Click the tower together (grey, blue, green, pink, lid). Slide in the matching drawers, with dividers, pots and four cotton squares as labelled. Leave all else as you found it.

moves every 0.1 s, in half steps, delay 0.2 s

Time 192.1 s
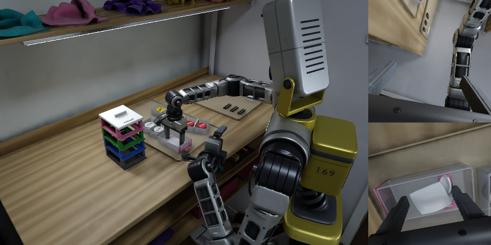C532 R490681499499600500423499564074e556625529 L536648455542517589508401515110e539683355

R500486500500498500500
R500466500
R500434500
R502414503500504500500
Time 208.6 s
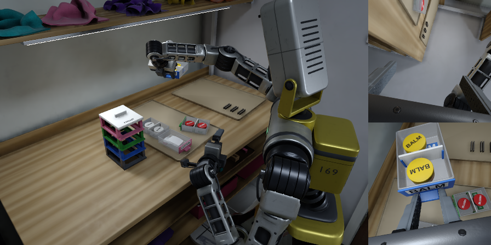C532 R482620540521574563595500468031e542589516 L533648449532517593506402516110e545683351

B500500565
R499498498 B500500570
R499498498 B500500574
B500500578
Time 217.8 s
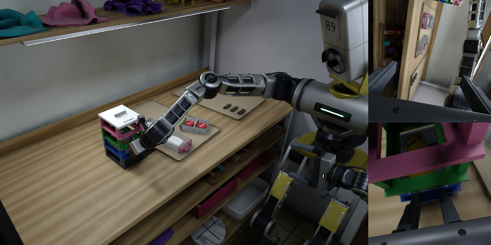C532 R452668465451574546569500572031e524608492 L591648431431517571488401512110e686683399

hold
hold
hold
R505494497
R512482489
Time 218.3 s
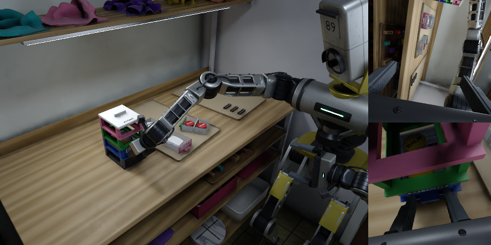C532 R452668465452574546569500572046e524608492 L591648431431517571488401512110e686683399

R522464479
R537446469499500498500
R552444480494498495500
R560456509488494486500
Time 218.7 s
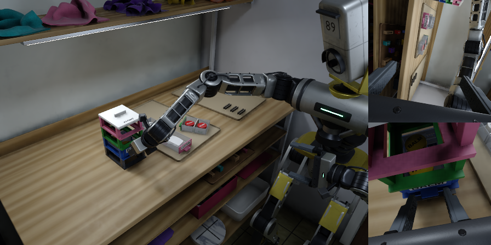C532 R454664463451574546569500572046e524605492 L591648431431517571488401512110e686683399

R567476546481490477500
R576494576475486469500
R583506596472484464500
R586508604469482460500
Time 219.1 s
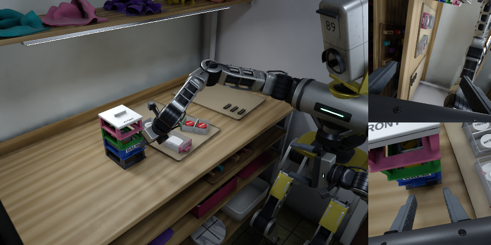C532 R469655466459584535565500576046e526599514 L591648431431517571488401512110e686683399

R584508605470482458503
R580508605473482455500
R562514608476482456500
R538522613476482456500
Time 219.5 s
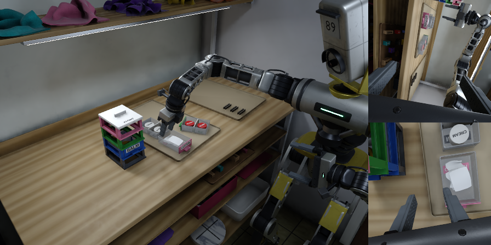C532 R487656488482598511554500584049e537608545 L591648431431517571488401512110e686683399

R516530619478482455500
R498534622479482453500
R490534615482482457500
R487530600485484462500
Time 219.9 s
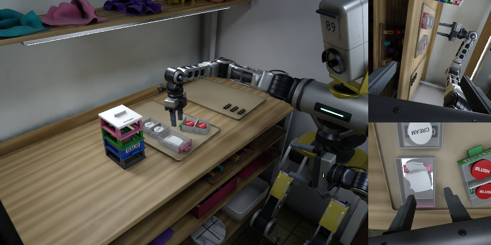C532 R493661512514599494542500591049e546615555 L591648431431517571488401512110e686683399

R488526587489486466500
R491520570492490474500
R494514553494492482500e464488449
R496508530499494491500e476492463
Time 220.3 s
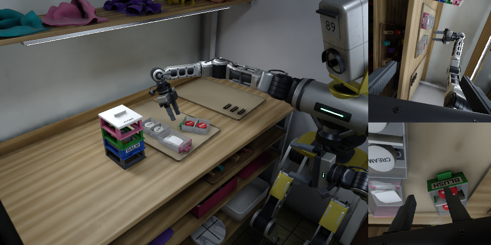C532 R491667533542590485532501595049e539612547 L591648431431517571488401512110e686683399

R498504511500498497500
hold
hold
hold
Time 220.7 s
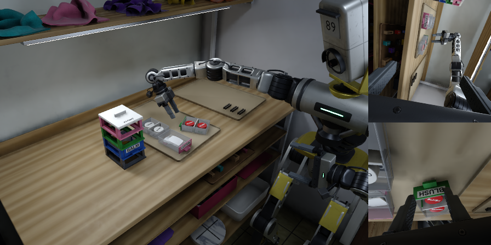C532 R491668538548586485530501595049e536611542 L591648431431517571488401512110e686683399

R505510497
R512524496
R523542494
R529552492
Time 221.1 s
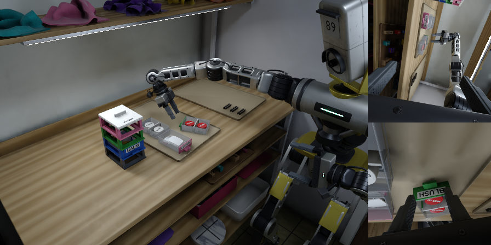C532 R492671538548587485530500596049e537612544 L591648431431517571488401512110e686683399

R526548492
R520534493
R509518496
hold
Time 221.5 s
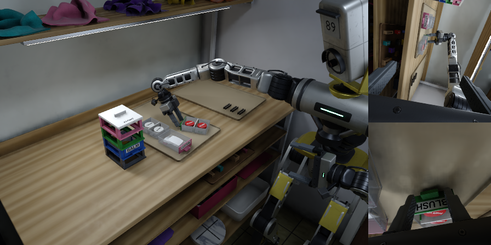C532 R497680536548587485530500596049e540614549 L591648431431517571488401512110e686683399

R500500500
hold
R500500500500500500460
R500500500502500499460
R500500500502500499460
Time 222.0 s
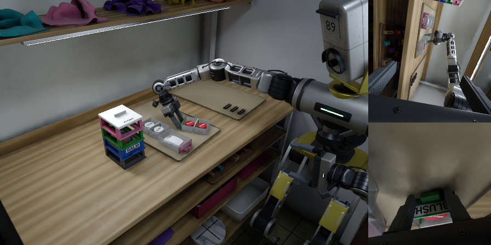C532 R497681536548587485530500596040e540614549 L591648431431517571488401512110e686683399

hold
R500496500
R500474500
R501450494498496501500
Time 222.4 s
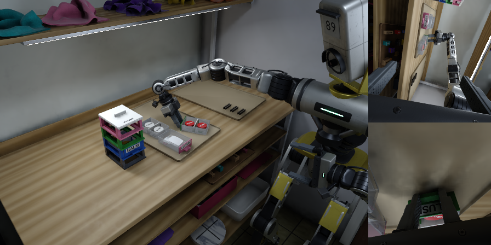C532 R497681536548587486530499596031e540614549 L591648431431517571488401512110e686683399

R507446478498482501500
R513454456499466498500
R520458427500446497500
R525458407500428497500
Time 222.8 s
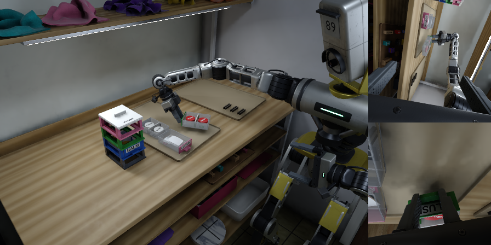C532 R499671531549587491517500599031e542613551 L591648431431517571488401512110e686683399

R527456393500416500500
R526456388499412498500
R525456387499412498500
R524456385500414497500e460458423
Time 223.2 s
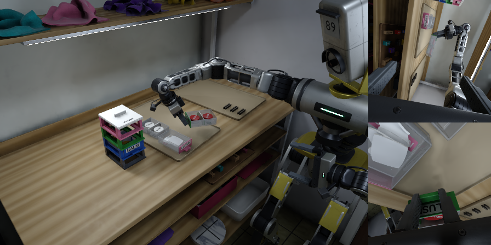C532 R504662509545587521458500591031e536610543 L591648431431517571488402512110e686683399

R523454383502414499500e464446411
R520454383500412500500e471448408
R520456383499412498500e481444401
R519456381499414498500e490438396
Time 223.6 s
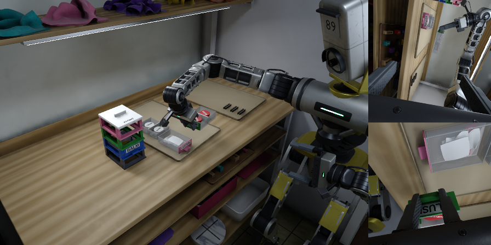C532 R508652484523587545411499546031e528600524 L591648431431517571488401512110e686683399

R516456381500414500500e502436396
R507462382500416500500e509448398
R484482394500424500500e509472413
R456504406500432500500e505496428
